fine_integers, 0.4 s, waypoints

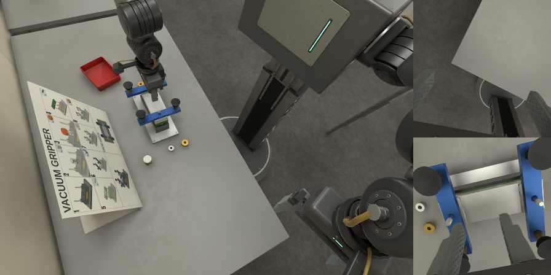R 465 -224 184, 0 0 -100, -27 -96 1, 42. L 533 342 434, 0 0 -100, 0 -100 0, 110. Base. Camera 714 206 840, -38 -25 -89, -73 67 12
46549,-22413,18403,31071,-4284,-34,4190,53275,34247,43394,-31415,-2,-1,11000,0,0,0

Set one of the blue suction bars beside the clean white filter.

47604,-17532,13974,31104,-4272,9,4190,53258,34212,43405,-31423,-2,-6,11000,-2,0,-2
